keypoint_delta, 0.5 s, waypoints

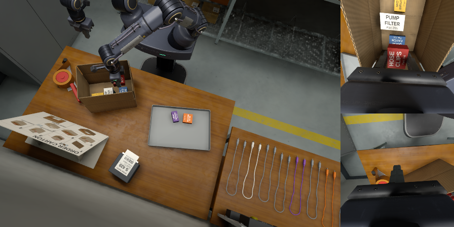R -407 915 765, 0 100 0, 95 0 -30, 0. L -218 944 506, 0 100 0, -16 0 99, 49. Base. Camera 1937, 6 94 33, 100 -6 0

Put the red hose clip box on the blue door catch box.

R500500500 L500609500501500494499500503
